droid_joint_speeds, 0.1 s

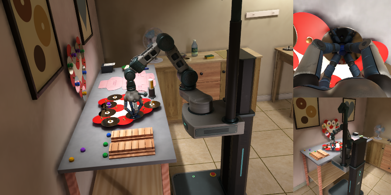R joints 73 -78 22 112 0 46 -13, 473 -125 42, 0 0 -100, 95 32 1, 19, tips 0 -20 156, 20 0 156, 0 19 157, -18 0 156. Torso joints 582. Base. Camera 390 1329 793, -1 -91 -41, -100 5 -9

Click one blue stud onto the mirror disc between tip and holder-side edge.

[0.00, 0.00, 0.00, 0.00, 0.00, 0.00, 0.00, 0.97, 0.000, 0.000, 0.000, 0.000, 0.000, 0.000, 0.000, 0.000, 0.000, 0.000, 0.000, 0.000, 0.000, 0.000, 0.000, 0.00]
